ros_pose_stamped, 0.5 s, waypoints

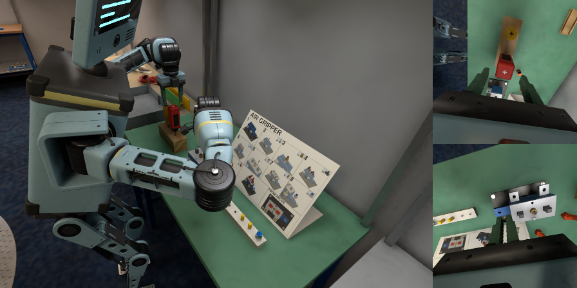R 400 -160 1013, -1 0 -100, -22 98 0, 8. L 347 160 1106, -1 0 -100, 98 21 -1, 66. Base. Camera 165 -822 1578, 31 75 -58, 93 -36 3
right_pose: {position: {x: 0.3999, y: -0.1601, z: 1.0133}, orientation: {x: 0.110, y: -0.994, z: -0.002, w: 0.006}}
right_gripper: {position: 0.0081}
left_pose: {position: {x: 0.3469, y: 0.1598, z: 1.1061}, orientation: {x: -0.629, y: -0.777, z: 0.001, w: 0.003}}
left_gripper: {position: 0.0659}
base: {forward: 0.0000, left: 0.0000, turn_left: 0.000}

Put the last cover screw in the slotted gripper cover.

right_pose: {position: {x: 0.3783, y: -0.0877, z: 0.9853}, orientation: {x: 0.106, y: -0.994, z: -0.004, w: 0.005}}
right_gripper: {position: 0.0001}
left_pose: {position: {x: 0.3472, y: 0.1601, z: 1.1073}, orientation: {x: -0.626, y: -0.780, z: 0.001, w: 0.000}}
base: {forward: 0.0004, left: 0.0007, turn_left: -0.001}
